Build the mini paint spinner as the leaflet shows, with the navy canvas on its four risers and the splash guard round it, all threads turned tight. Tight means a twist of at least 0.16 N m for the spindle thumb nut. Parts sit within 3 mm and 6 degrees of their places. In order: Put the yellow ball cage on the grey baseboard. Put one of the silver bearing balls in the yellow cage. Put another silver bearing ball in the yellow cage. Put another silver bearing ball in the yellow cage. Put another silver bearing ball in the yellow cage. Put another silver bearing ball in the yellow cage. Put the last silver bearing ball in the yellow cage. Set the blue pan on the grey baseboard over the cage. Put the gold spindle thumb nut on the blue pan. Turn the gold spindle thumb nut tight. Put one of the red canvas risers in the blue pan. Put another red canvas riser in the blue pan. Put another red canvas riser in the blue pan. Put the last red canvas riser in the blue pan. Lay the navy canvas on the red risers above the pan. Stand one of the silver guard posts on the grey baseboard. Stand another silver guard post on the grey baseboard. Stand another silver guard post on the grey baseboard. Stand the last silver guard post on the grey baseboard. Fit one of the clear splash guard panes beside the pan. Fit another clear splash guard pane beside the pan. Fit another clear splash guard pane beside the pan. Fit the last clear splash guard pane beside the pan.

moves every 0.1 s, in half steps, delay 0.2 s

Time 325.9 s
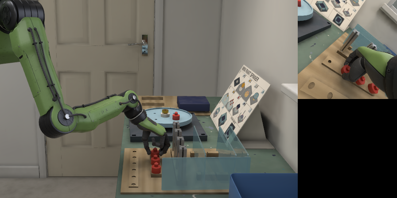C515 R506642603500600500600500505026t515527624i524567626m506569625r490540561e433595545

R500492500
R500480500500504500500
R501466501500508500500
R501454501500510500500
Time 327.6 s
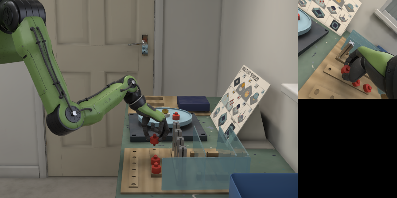C515 R506631609500600500600500500026t515526624i524566626m506568625r490541559e438594549

hold
R500500497
hold
hold
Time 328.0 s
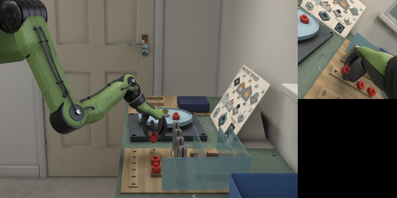C515 R505631614500600500600500503026t514526624i524566626m506568625r490542559e439594551

R500494518500494500500
R501488540500486500500
R502484565500476500500
R501480582500470500500
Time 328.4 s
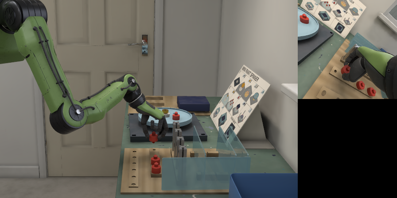C515 R505630615500600500600500504026t514526624i524566626m506568625r490542559e439594552

R500478594500468500500
R501480598500468500500
R501480601500468500500
R503480602500470500500
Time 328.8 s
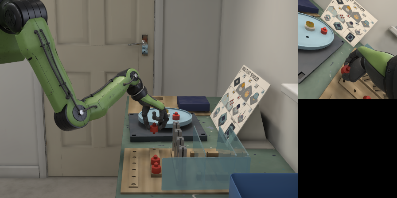C515 R506626631500600500597500524026t514526624i524566626m506568625r490542559e440597567

R501480603501470499500
R500482602501472499500
R501486601500472500500t501508499m500496499r500500499
R501490601500474500500t501509499i499496499
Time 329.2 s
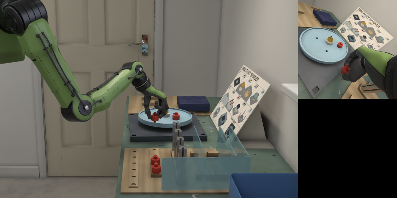C515 R506622653500600500589500546026t514526624i524566626m506568625r490542559e441596587

R501496603501474499500i499495498r500501498
R500498602501476499500
R500500599500478500500t502509498
R502506595500480500500r500500499
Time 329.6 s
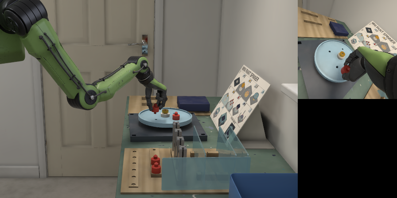C515 R507620672500600500579501561026t514527625i524566626m506568625r490542558e442590605

R501514582501484499500
R500518567503488500500
R500516545503494500500
R500512530501496499500
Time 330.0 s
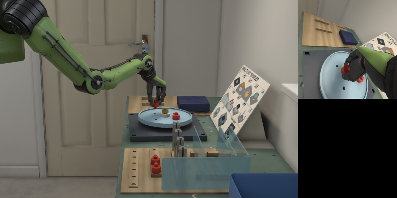C515 R507622695500600499567501574025t515527625i524566625m506568625r490543556e446579621

R499508514t500508498i499496499
Rt500506499m500497499r500500501
Rr500499502
R500500500500500500500
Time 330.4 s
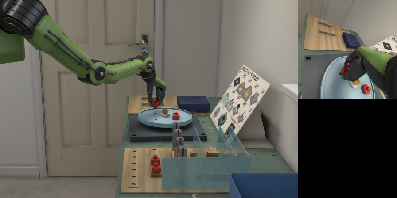C515 R507624703500600500564500577025t515527625i524566625m506568625r490543556e447574626

Rt501507498i500497499
R500498500
hold
hold
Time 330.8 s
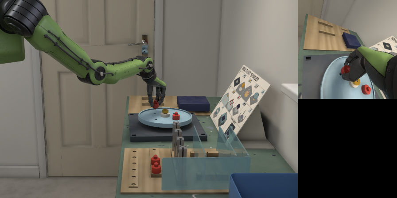C515 R507624703500600500564500577026t514526625i524566625m506568625r490542558e447573626

hold
hold
R499500499
hold
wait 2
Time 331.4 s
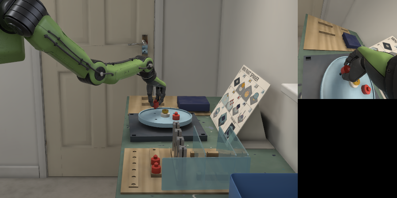C515 R507624703500600500564500577026t515526624i524566625m506568625r490542558e447574626

R499514499
R497528497499500501500
R497532497
R500524500
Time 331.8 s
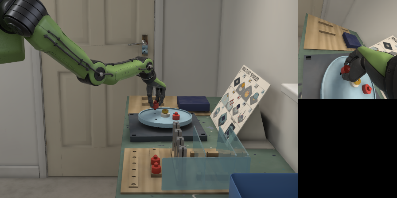C515 R507626702500600500564500577026t515526624i524566625m506568625r490542558e447574626

R500518500
R500516500
hold
R500502500
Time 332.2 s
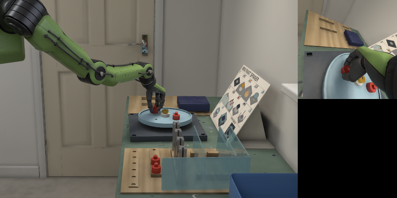C515 R507632702499600499564501577026t515526624i524566625m506568625r490542558e447573626

hold
hold
Rt501505499i499498500m500498499
Rt500502500i500499500m500499500
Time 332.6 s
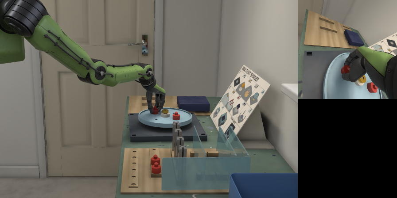C515 R507632702500600499564501577026t515526624i524566625m506568625r490542558e447573626

Rt500499500i500501500m500501500
Rt500498500i500502500m500502500
Rt500497500i500504500m500504500
Rt500496500i500504500m500504500
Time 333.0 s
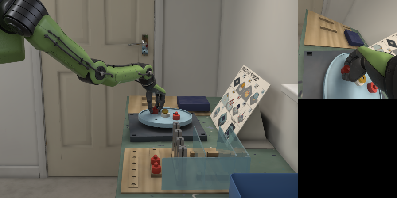C515 R507632702500600499564501577027t515525625i524567625m506568625r490542558e447573626

Rm500502500r500499502
R500500500i500502500r500499505
Rr500499506
R500500500r500499505
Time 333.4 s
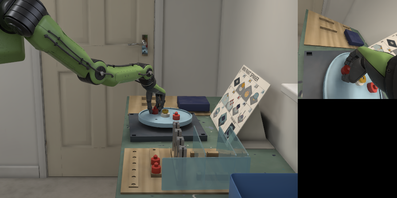C515 R507632702500600499564501577036t514521625i524571625m506573625r490541559e447573626

Rr500499503
Rr500500502
hold
R500496500
R500480500
